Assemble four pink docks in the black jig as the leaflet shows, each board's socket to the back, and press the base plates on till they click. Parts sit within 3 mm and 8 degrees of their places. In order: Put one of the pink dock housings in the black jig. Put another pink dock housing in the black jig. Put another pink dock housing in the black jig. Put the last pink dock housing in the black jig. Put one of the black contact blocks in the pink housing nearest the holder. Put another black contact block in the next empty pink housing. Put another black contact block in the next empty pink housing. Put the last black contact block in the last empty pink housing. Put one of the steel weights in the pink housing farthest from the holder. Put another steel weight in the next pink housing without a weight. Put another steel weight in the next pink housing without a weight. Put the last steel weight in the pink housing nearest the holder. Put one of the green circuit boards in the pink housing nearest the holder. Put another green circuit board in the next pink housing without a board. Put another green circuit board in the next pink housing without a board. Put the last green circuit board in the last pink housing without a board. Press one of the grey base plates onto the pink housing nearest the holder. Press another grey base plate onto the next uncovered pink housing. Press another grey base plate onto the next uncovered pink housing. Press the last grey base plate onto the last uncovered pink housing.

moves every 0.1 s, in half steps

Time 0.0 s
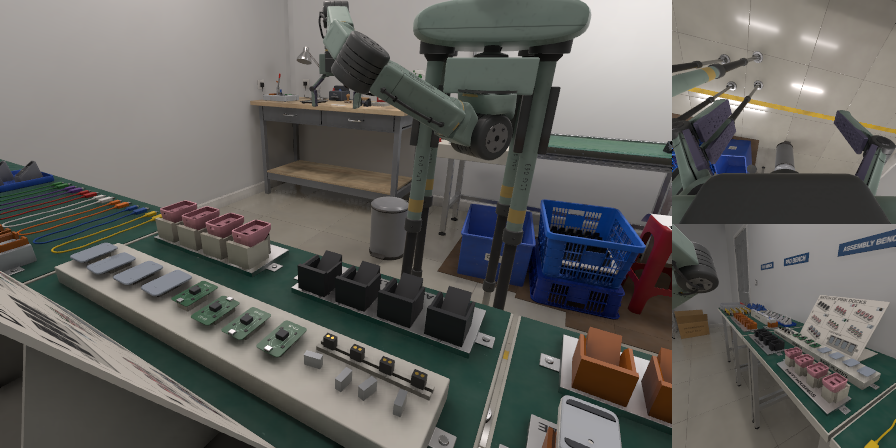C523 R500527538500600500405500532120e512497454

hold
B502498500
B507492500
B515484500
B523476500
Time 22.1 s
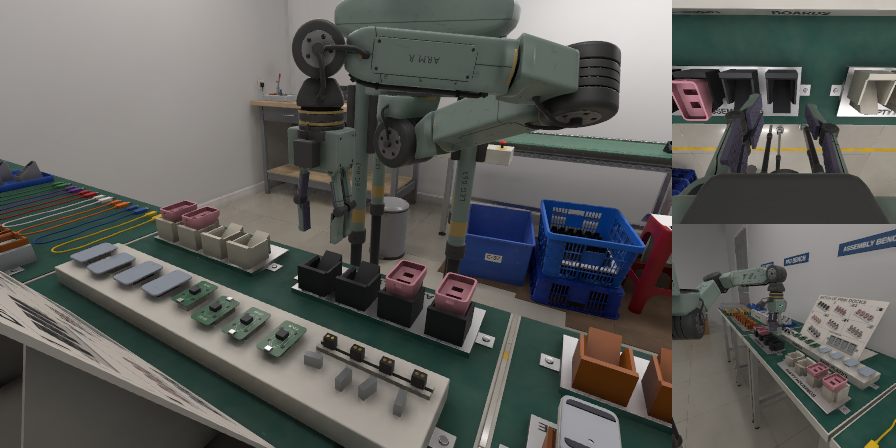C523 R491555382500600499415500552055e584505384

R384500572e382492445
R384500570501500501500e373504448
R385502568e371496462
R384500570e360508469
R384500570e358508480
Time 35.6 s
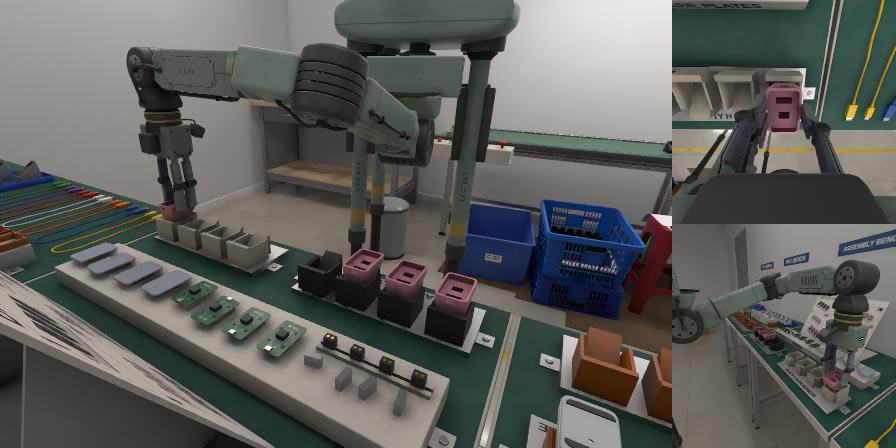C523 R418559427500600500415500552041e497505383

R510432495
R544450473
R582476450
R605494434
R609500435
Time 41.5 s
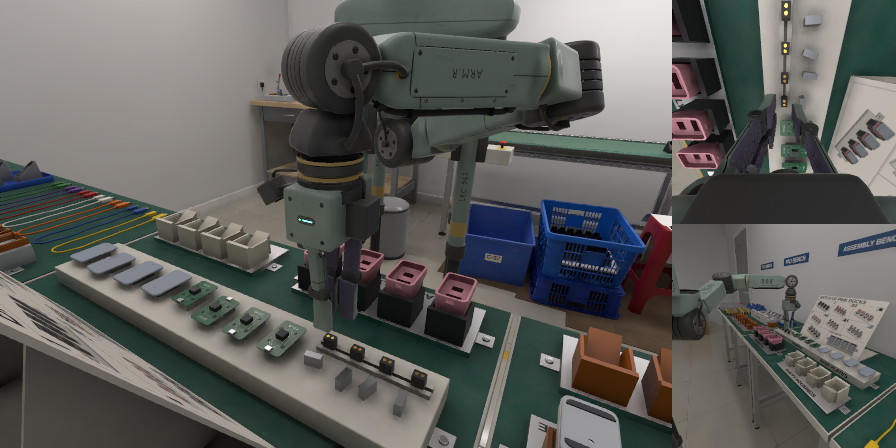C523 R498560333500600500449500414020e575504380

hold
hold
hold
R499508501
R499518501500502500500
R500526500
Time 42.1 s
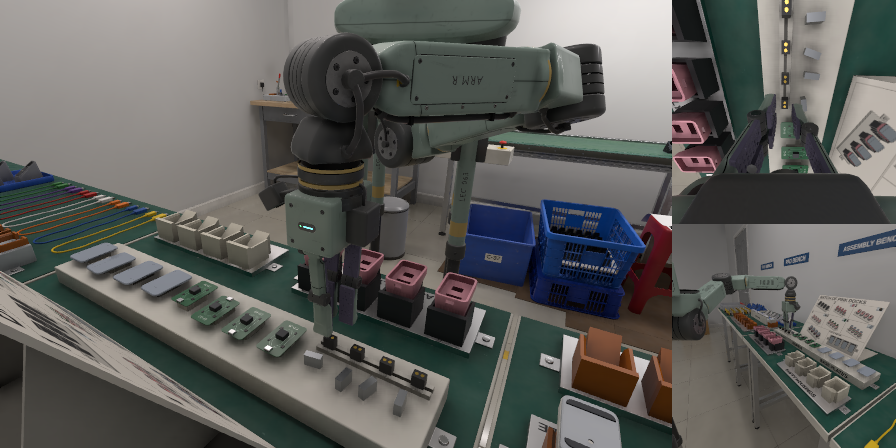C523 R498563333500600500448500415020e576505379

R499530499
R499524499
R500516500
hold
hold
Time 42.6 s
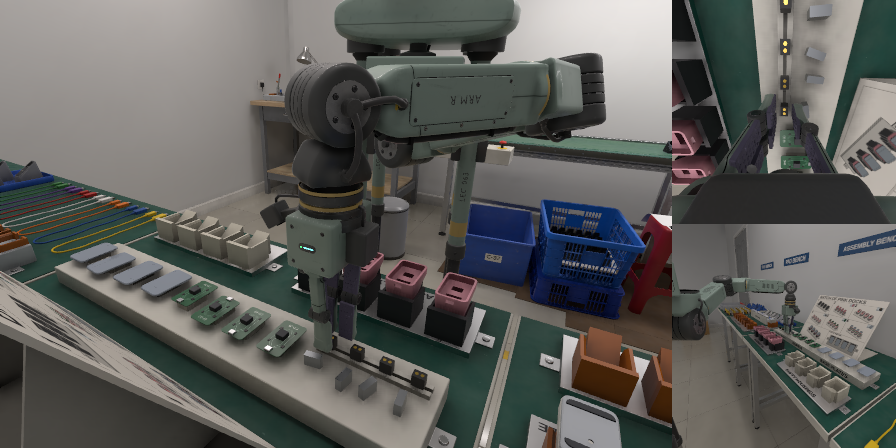C523 R498567333500600500448500415020e576508379

R500500500500500500488
hold
hold
hold
hold
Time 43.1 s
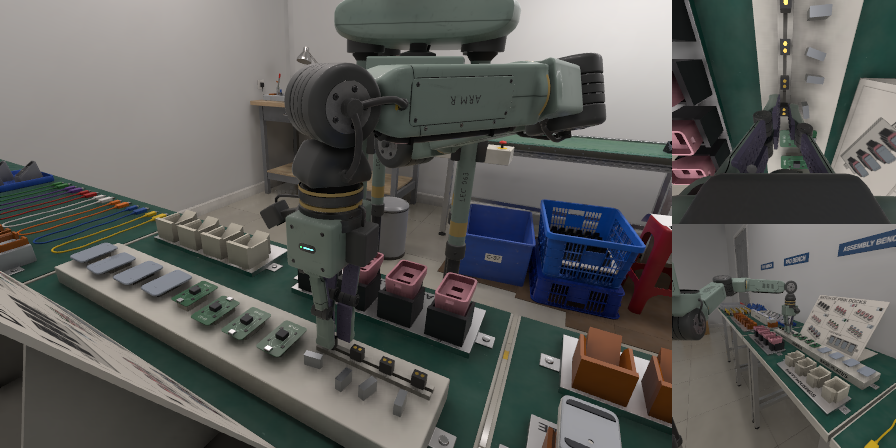C523 R498567333500600500448500415010e576508379

hold
R500482500500500500497
R500464503
R499446516
R498440534e507484510
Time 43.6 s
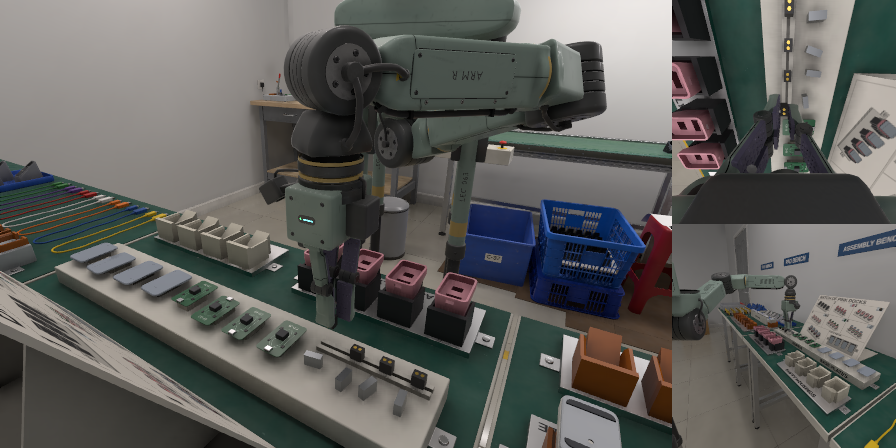C523 R498559335500600500448500415010e576505380

R497454568e522498512
R495480599e530498517
R493494619
R493498622
R495502620e523504513
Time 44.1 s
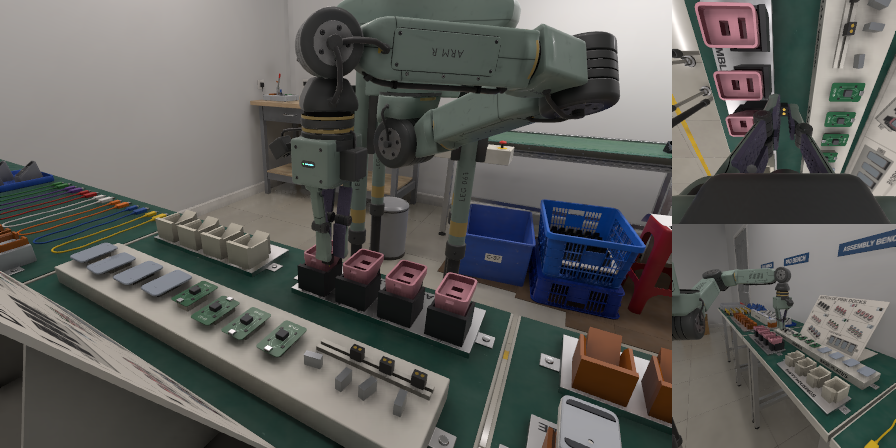C523 R497554362500600499448499415010e583502385

R496502608e516520501
R498504588e510516498
R497506568
R497510541
R496512519
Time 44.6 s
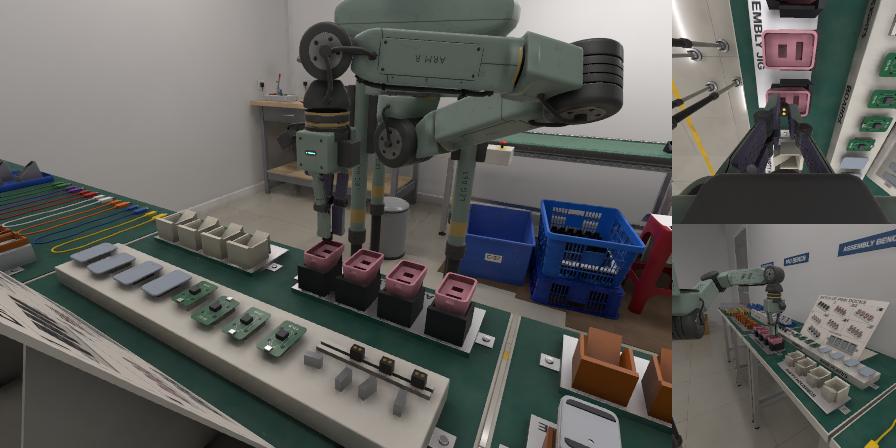C523 R496556381500600499448499415010e586504386

R499508507
hold
hold
hold
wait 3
R500508500
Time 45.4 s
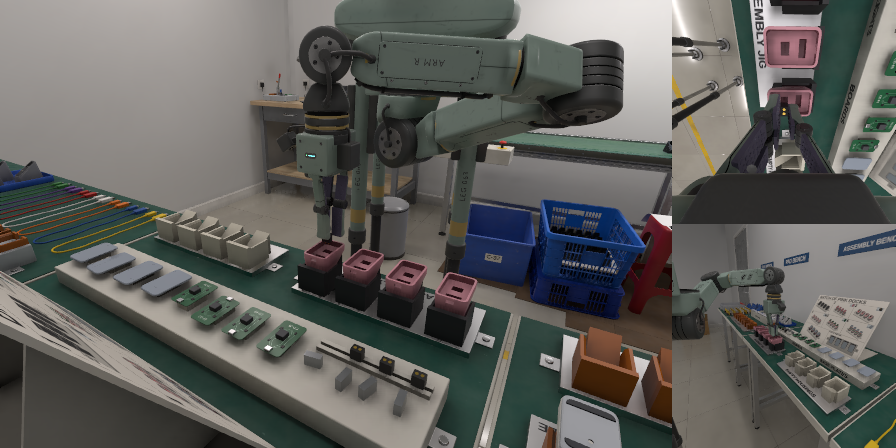C523 R496557381500600500448500415010e586504386

R501514499500502500500
R501518499
R500518500
R500516500
R499510499
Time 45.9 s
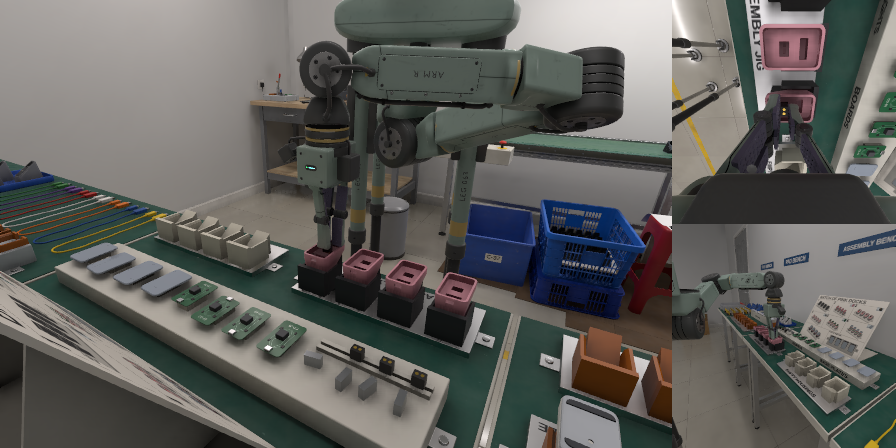C523 R496561381500600500447500415010e587506385

R500506500
hold
hold
R500502500500500500511
R501498499
R504488487
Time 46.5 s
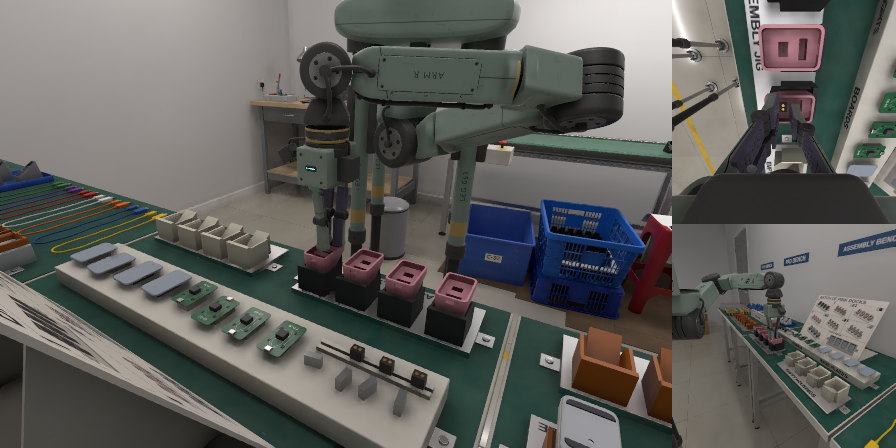C523 R497561380500600500447500415018e587506385

R506476467
R511478429
R519488392
R523498372500498500500
R525500370
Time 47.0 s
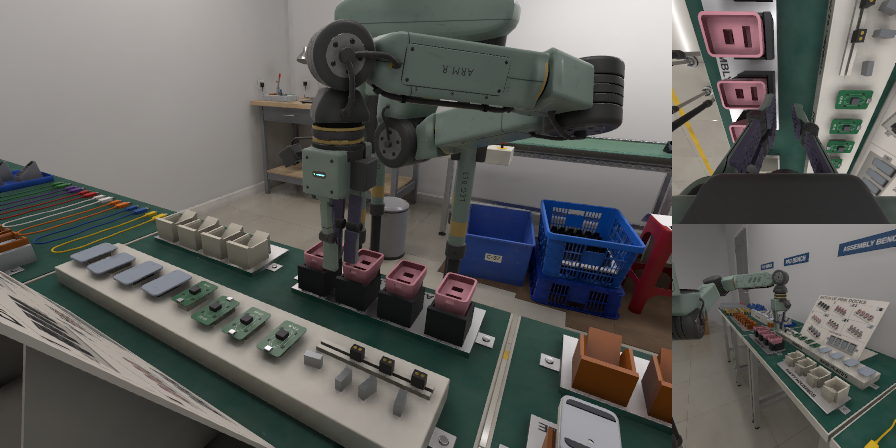C523 R501557356500600501448500415021e586509384

R523500372
R524502377499498499500
R519506397
R513510425
R510514454
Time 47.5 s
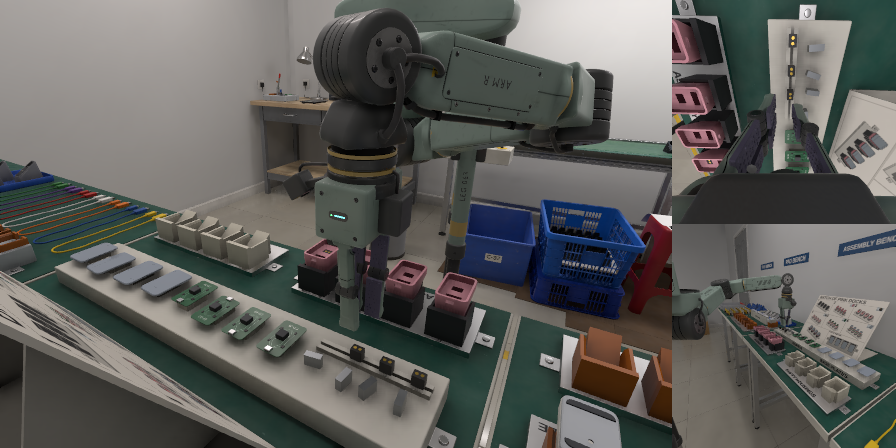C523 R506559330500600501449501414021e580512379

R503516479
R501510493
hold
R500500500
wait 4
R500508500
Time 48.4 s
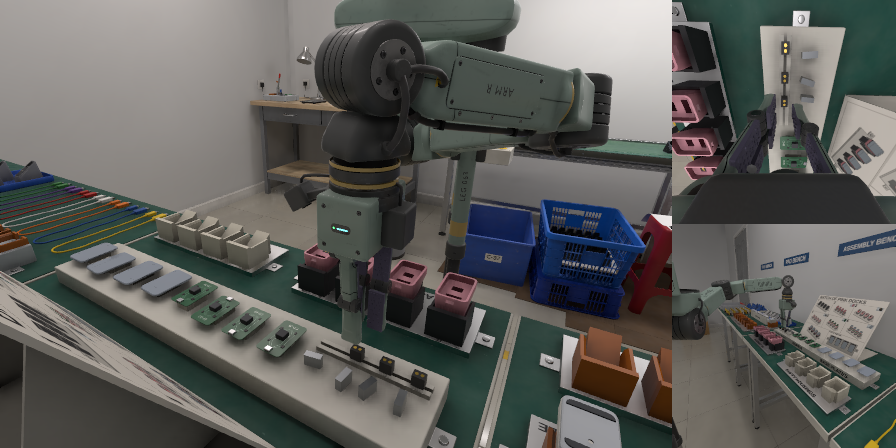C523 R506560328500600500449500414021e579513378

R500518500
R500526500500502500500
R500528500
R500524500
R500516500
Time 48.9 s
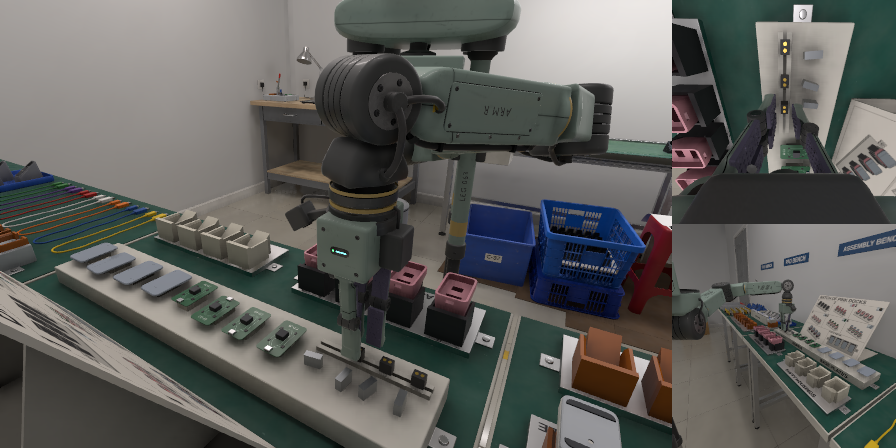C523 R506566328500600500448500415021e580516378

hold
R500502500
R500500500500500500488
hold
hold
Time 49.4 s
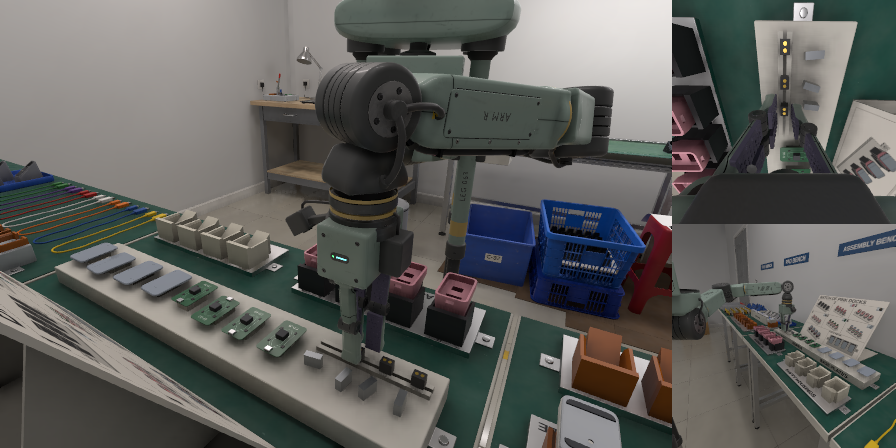C523 R506567328500600500448500415015e580517378

hold
hold
hold
R500484500500500500497
R500466500
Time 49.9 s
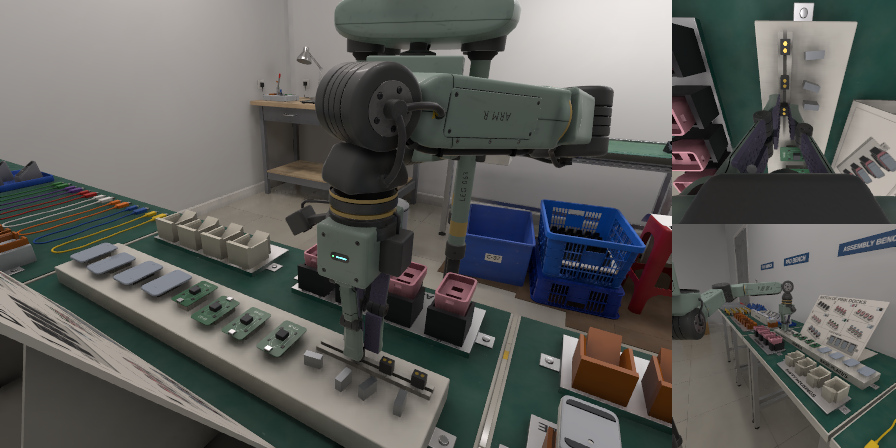C523 R506566328500600500448500415010e580516378

R500448511
R502442527
R508454559
R511476592
R513492610
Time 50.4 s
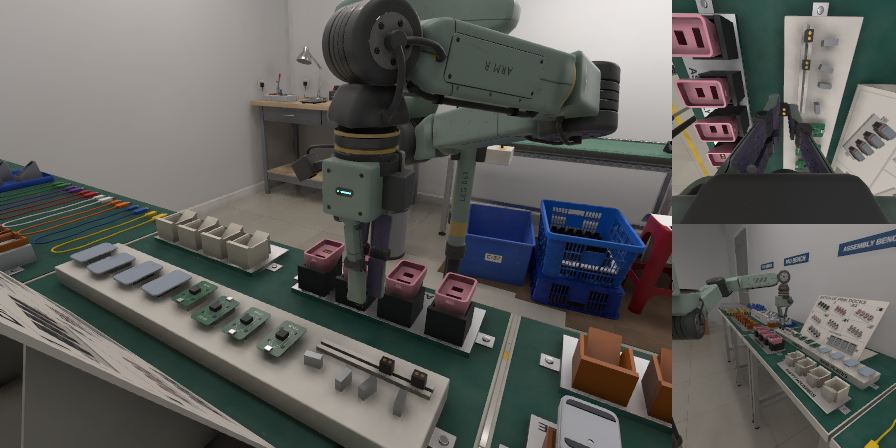C523 R507555340500600499448500415010e585510383

R514498617
R514500608
R512502599
R509504579
R505506559
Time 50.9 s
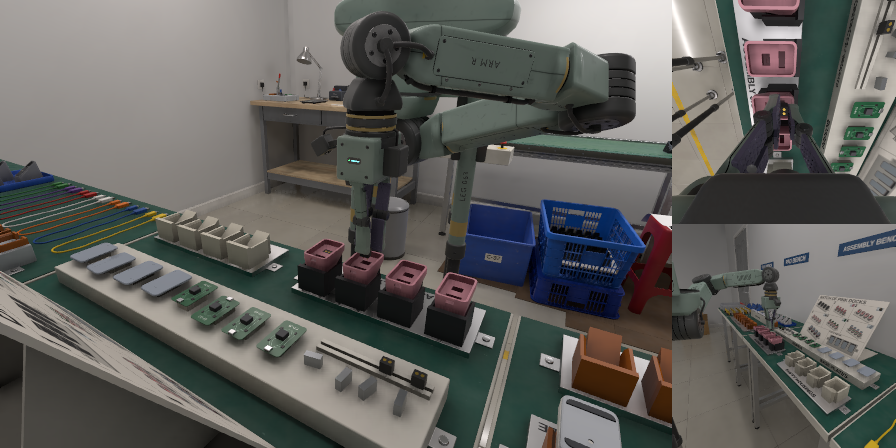C523 R511555367500600499448499415010e596508392

R504510537
R503510517
R500508506
hold
hold
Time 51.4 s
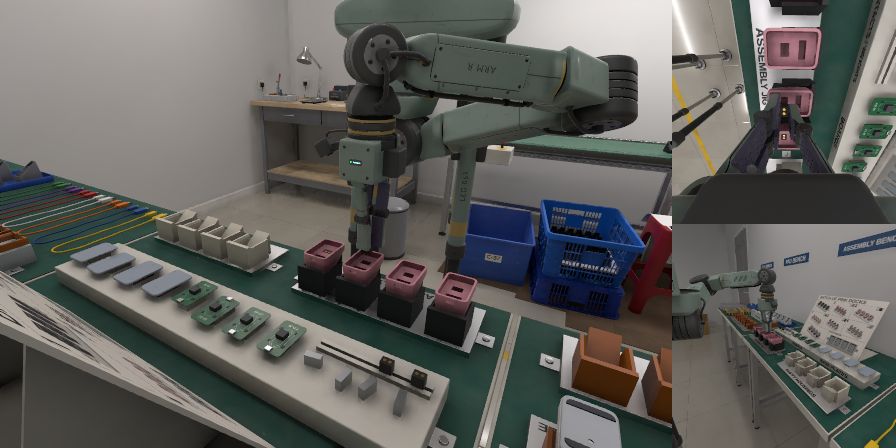C523 R511557372500600500448500415010e598508393

hold
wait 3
R500506500
R500514500
R501518499
R501518499
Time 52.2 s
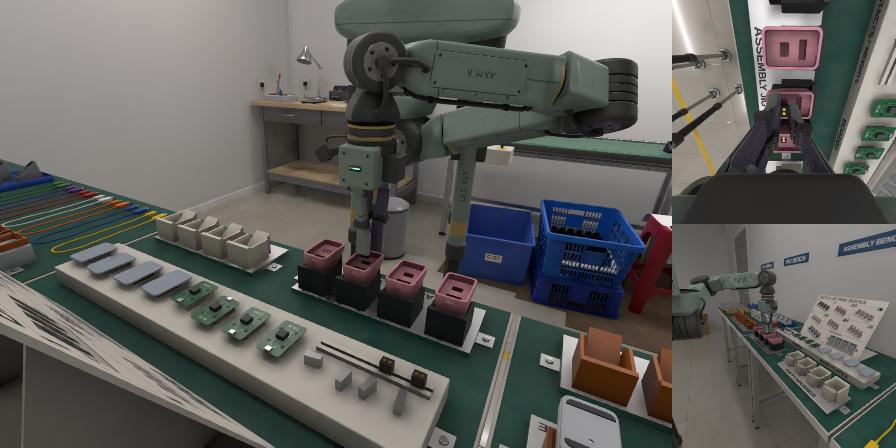C523 R511559372500600500448500415010e598510393

R500514500
R500510500
R500506500
hold
hold
R500502500500500500511
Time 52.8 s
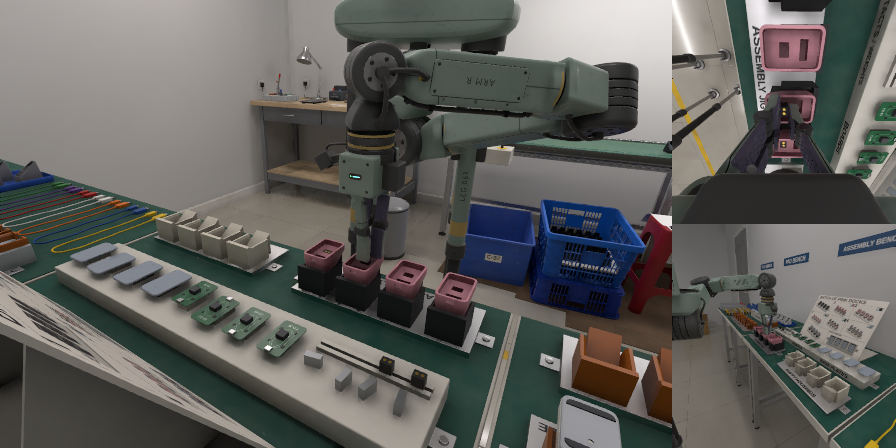C523 R511561372500600500448500415010e599511393

R500500500
hold
hold
hold
hold
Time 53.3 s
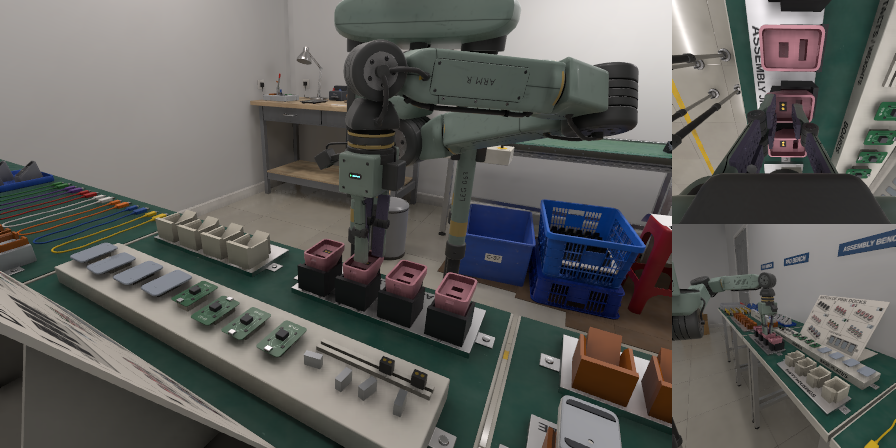C523 R511561372500600500448500415021e598510393

R501494496
R501482484
R502478453
R504484416
R506492388
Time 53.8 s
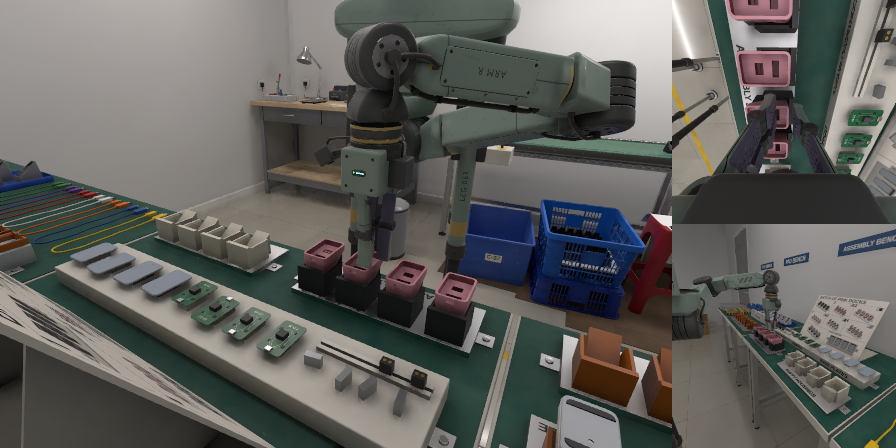C523 R512557359500600500448500415021e596510391

R507498378
R507500378
R507502381497498500500
R506504396
R504510419
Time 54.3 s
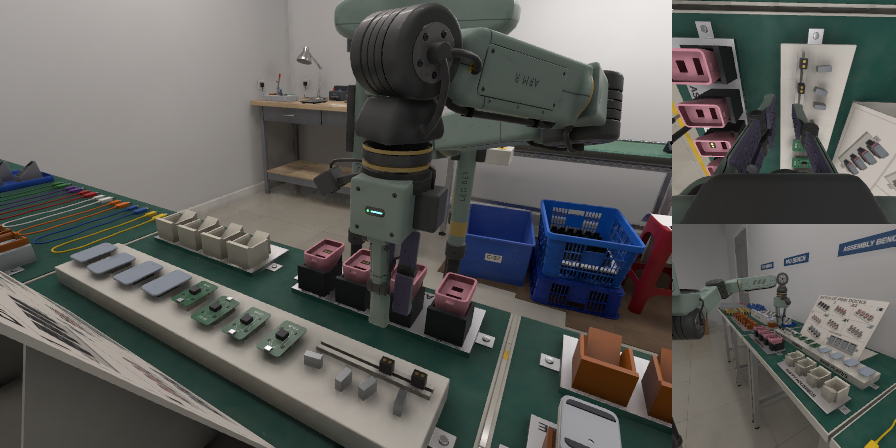C523 R513558329500600501449501414021e586513382

R502514445
R502516472
R500512489
R500506497
hold
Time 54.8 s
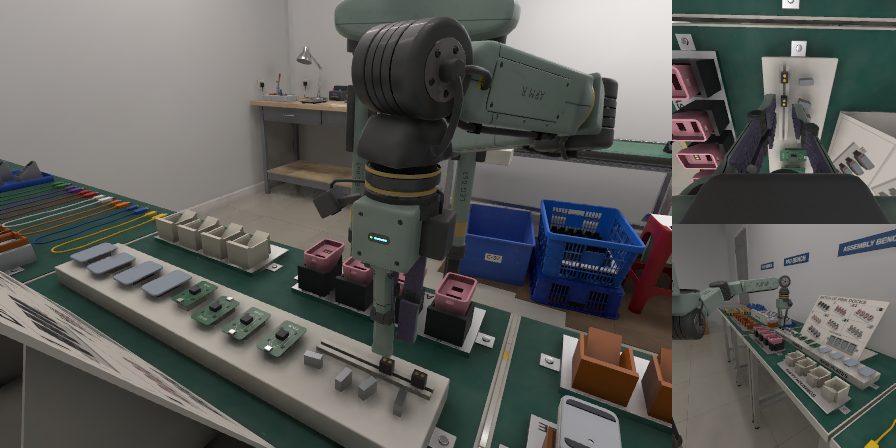C523 R513560323500600500448500414021e582514380

hold
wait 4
R500508500
R500516500
R500526500500502500500
R500530500
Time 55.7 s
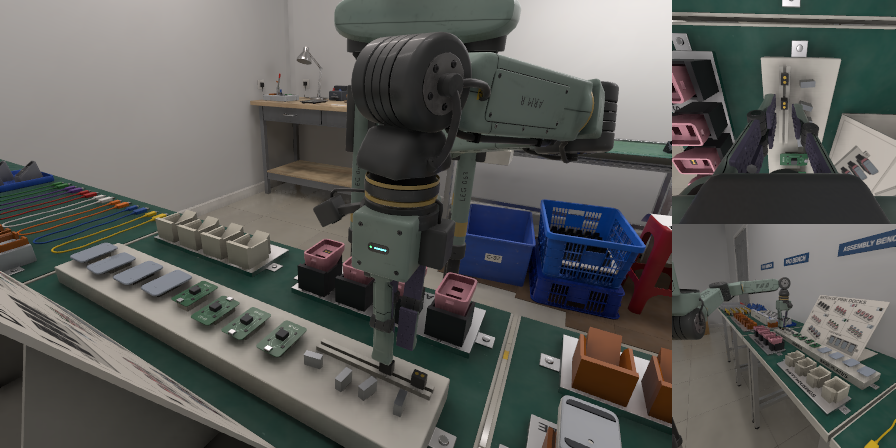C523 R513564323500600500448500415021e583516380

R500524500
R500514500
R500506500
hold
R500500500500500500488
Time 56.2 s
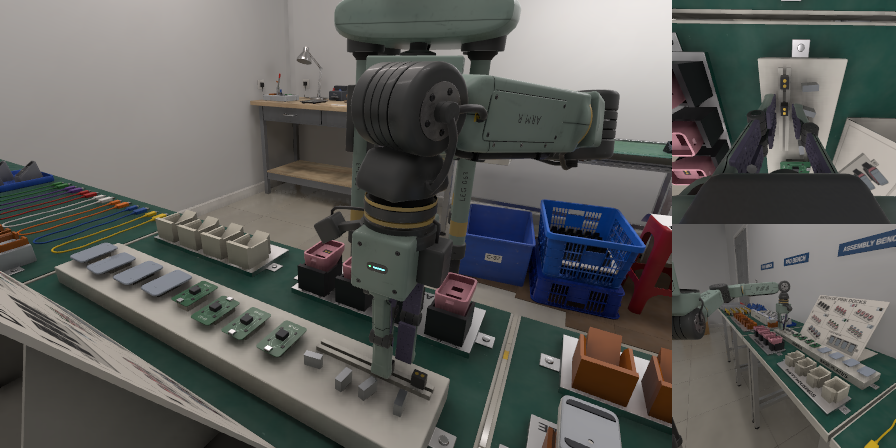C523 R513567323500600500448500415021e584518379

hold
hold
hold
hold
hold
R500500500500500500497
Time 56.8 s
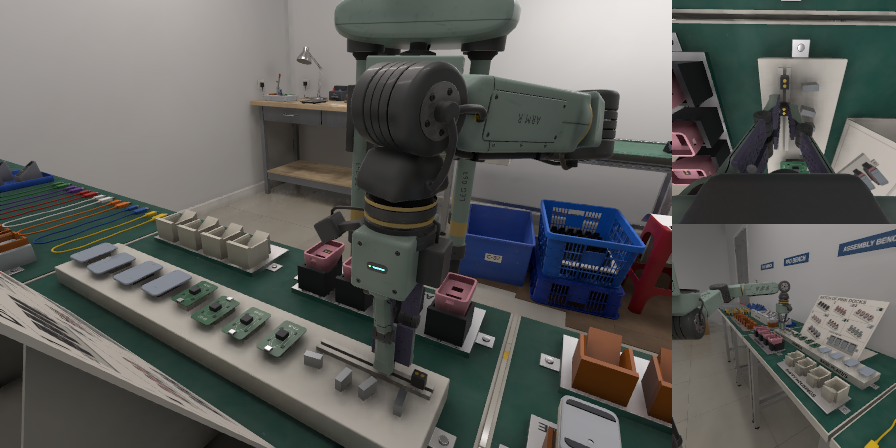C523 R513567323500600500448500415010e584518379

hold
hold
hold
hold
R500482500
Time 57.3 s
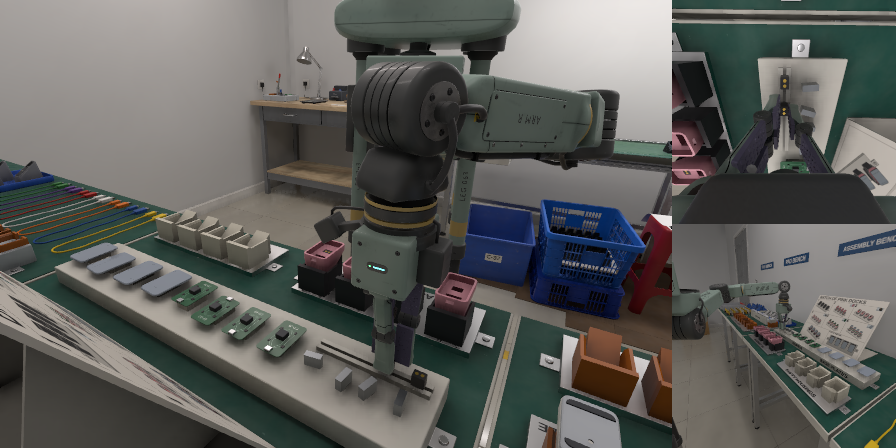C523 R513567323500600500448500415010e584518379

R500460503
R506442520
R514438543
R527458580
R535484609
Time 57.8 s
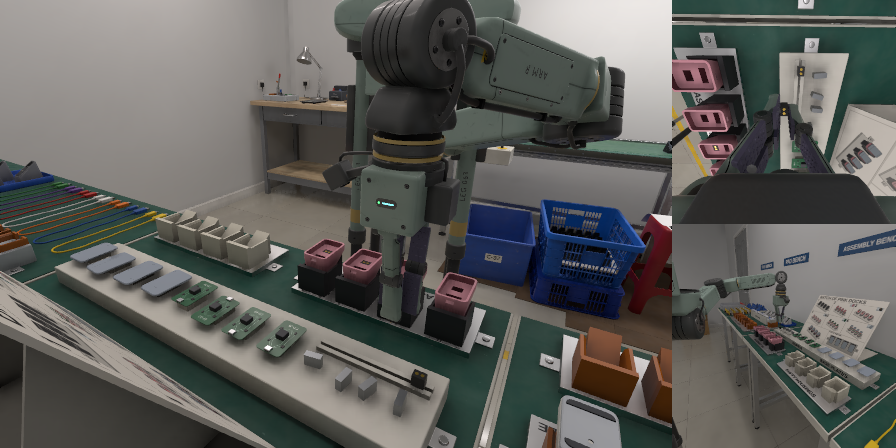C523 R516555332500600499448499415010e589511384

R539498623
R536500615503500500500
R531504599
R524506574
R514510546
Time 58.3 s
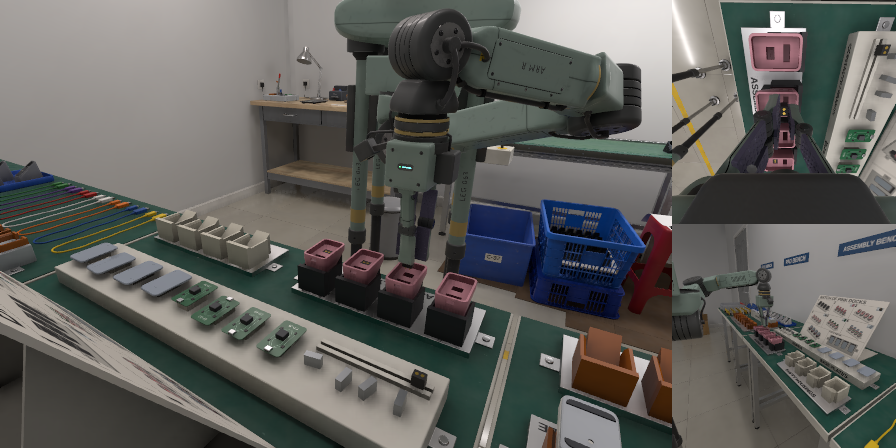C523 R525555360500600499448499415010e605511399

R507512522
hold
R500504503
hold
hold
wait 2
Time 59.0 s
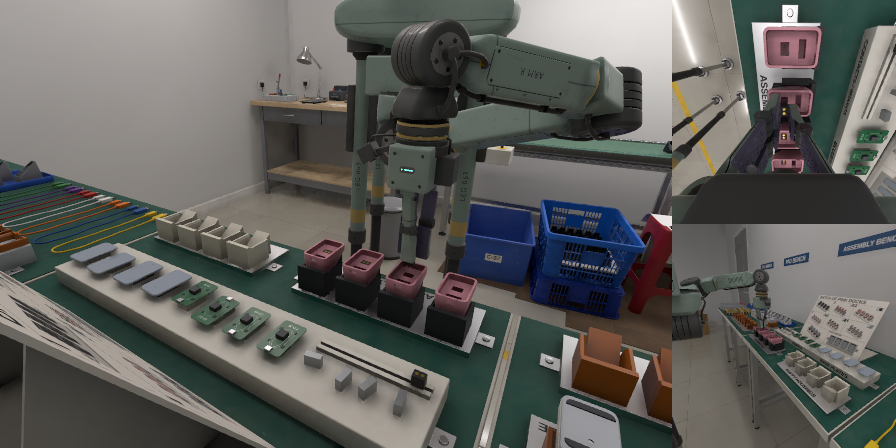C523 R526557363500600500448500415010e607512400

hold
R501506499
R501514499
R500520500
R500518500
R500514500
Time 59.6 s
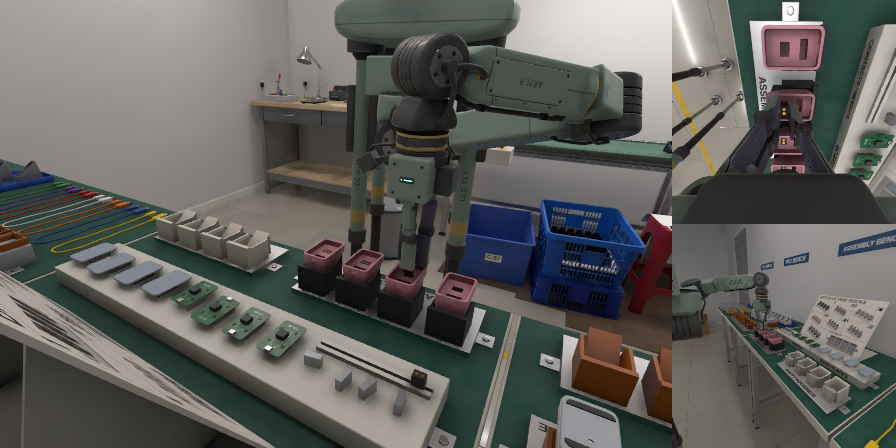C523 R526560363500600500448500415010e607514400

R500510500
hold
R500502500
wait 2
R500502500500500500511
R500500500
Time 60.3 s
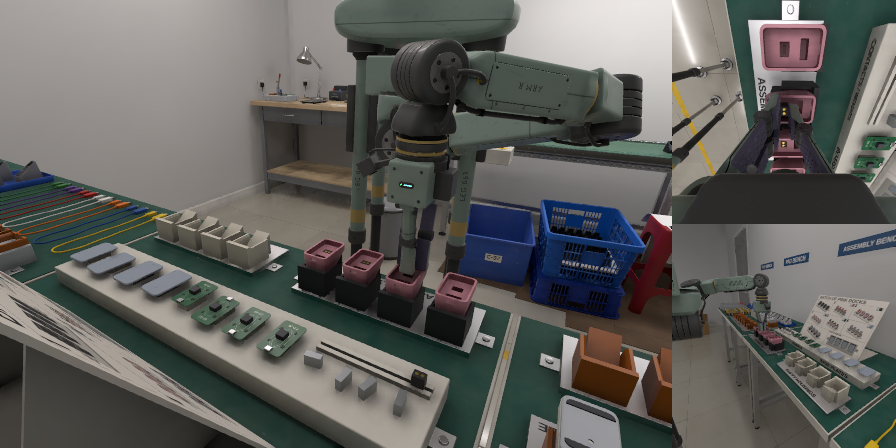C523 R526561363500600500448500415011e607514400

hold
hold
hold
hold
R500496494
R499484486
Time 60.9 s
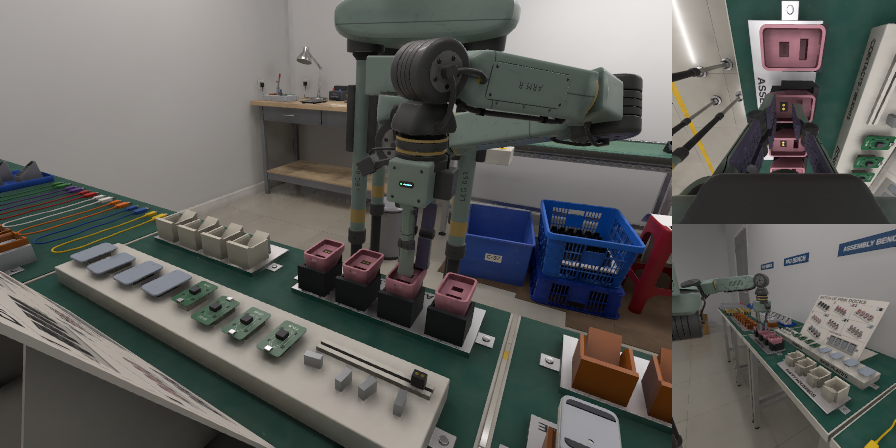C523 R526561362500600500448500415021e607514400

R496478461
R491482424
R489490397
R487498384
R487500384499498499500
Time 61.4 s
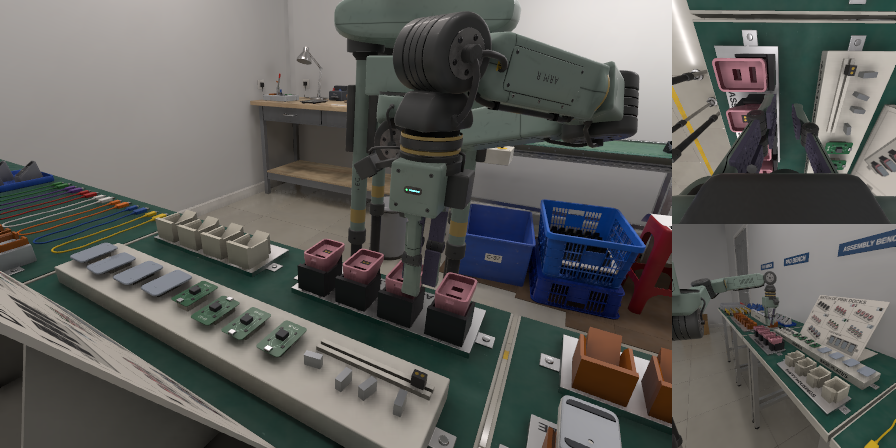C523 R524557342500600501448501415021e597513391

R489500389497498500500
R491504407497498500500
R493512428
R494514454
R499514475
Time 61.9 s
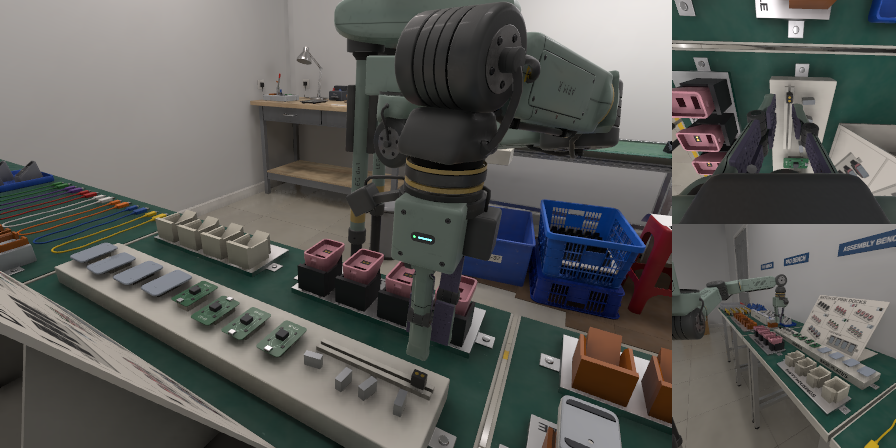C523 R521559320500600501449501414021e585514381

R500510492
R500506497
hold
hold
hold
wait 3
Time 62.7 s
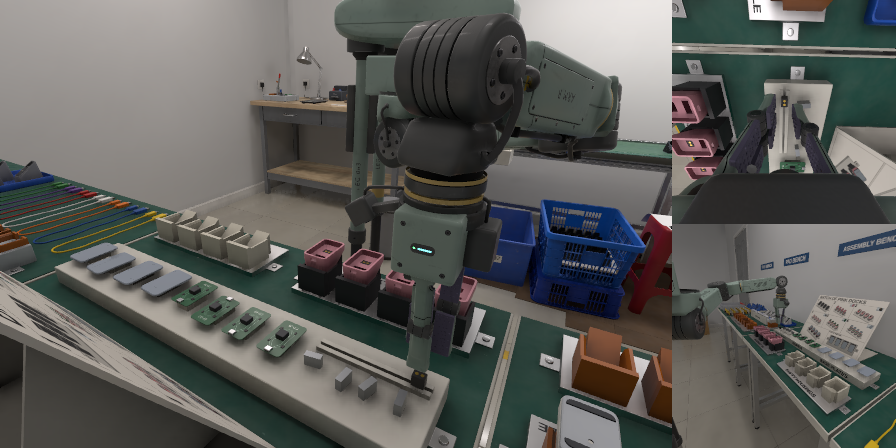C523 R521560319500600500449500414021e585515381

R500508500
R500518500500502500500
R500526500
R500530500500502500500
R500524500
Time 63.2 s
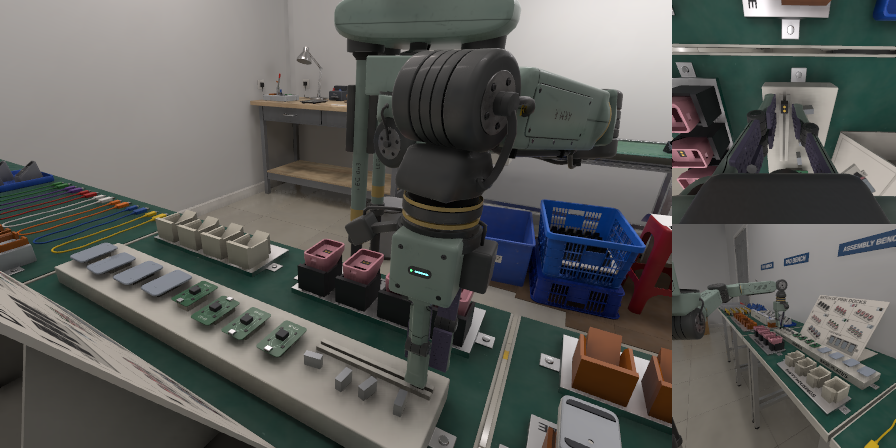C523 R521566319500600500448500415021e585518380

R500514500
R500506500
hold
R500500500500500500488
R500500500
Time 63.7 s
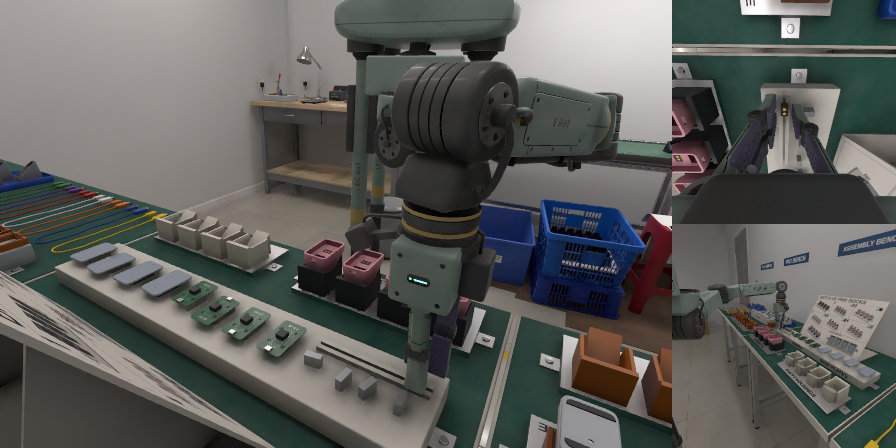C523 R521567319500600500448500415018e586518380

hold
hold
hold
hold
R500482500500500500497
